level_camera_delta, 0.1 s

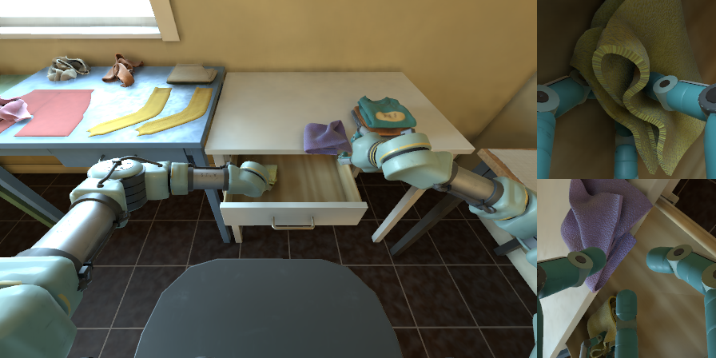R 243 409 466, 0 61 79, 0 79 -61, 36, tips 0 -26 146, 22 13 147, -22 13 147. L -40 595 510, 1 76 64, 1 -64 76, 21, tips 0 20 146, 16 -10 145, -15 -9 145. Base. Head 0 49. Camera 1293, 0 75 66, 100 0 0

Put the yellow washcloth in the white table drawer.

R500500500500500500501i500500500m500500500 L500500500500500500514t500507501i506497502m491495502 B500500500 E499500
